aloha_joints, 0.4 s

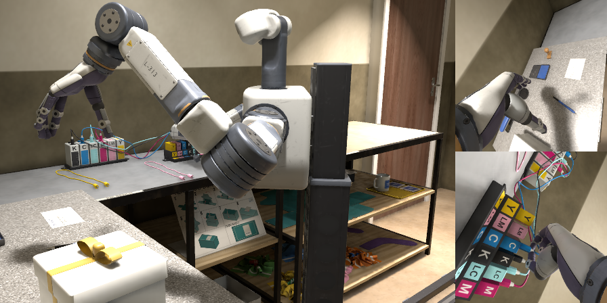R joints 44 94 -72 116 -20 -72 36, 471 -633 117, 16 -98 -8, 98 15 10, 0, tips 16 37 105, 19 52 108, 6 45 63, -10 43 56, -22 42 51. L joints 98 88 -53 108 91 -98 20, 420 462 314, 0 0 -100, -100 0 0, 96, tips 15 12 123, 21 -106 124, 4 -106 125, -13 -107 122, -28 -104 102. Torso joints 575. Base. Camera 38 1239 458, 11 -97 -22, -99 -12 0
[1.703, 1.529, -0.924, 1.881, 1.592, -1.705, 0.348, 1.00, 0.015, 0.012, 0.123, 0.021, -0.106, 0.124, 0.004, -0.106, 0.125, -0.013, -0.107, 0.122, -0.028, -0.104, 0.102, 0.763, 1.637, -1.261, 2.033, -0.352, -1.253, 0.622, 0.00, 0.016, 0.037, 0.105, 0.019, 0.052, 0.108, 0.006, 0.045, 0.063, -0.010, 0.043, 0.056, -0.022, 0.042, 0.051, 0.575, 0.000, 0.000, 0.000]

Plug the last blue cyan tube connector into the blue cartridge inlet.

[1.706, 1.518, -0.923, 1.880, 1.587, -1.712, 0.355, 1.00, 0.015, 0.012, 0.123, 0.021, -0.106, 0.124, 0.004, -0.106, 0.125, -0.013, -0.107, 0.122, -0.028, -0.104, 0.102, 0.738, 1.619, -1.285, 2.010, -0.380, -1.257, 0.656, 0.00, 0.019, 0.053, 0.096, 0.023, 0.035, 0.096, 0.006, 0.045, 0.063, -0.010, 0.044, 0.055, -0.021, 0.041, 0.052, 0.575, 0.000, 0.000, 0.000]
